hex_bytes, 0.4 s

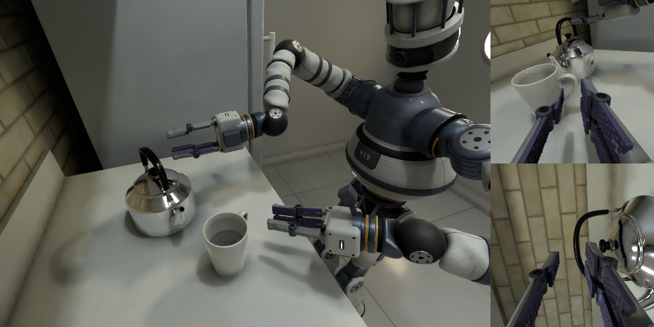R -158 281 491, -96 7 -27, 9 99 -6, 34. L 60 378 344, -90 19 38, 42 19 89, 22. Camera 483, -1 57 82, 100 2 0

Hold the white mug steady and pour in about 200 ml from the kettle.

7F571E5E8800800800B778B57D95E0800800800D03
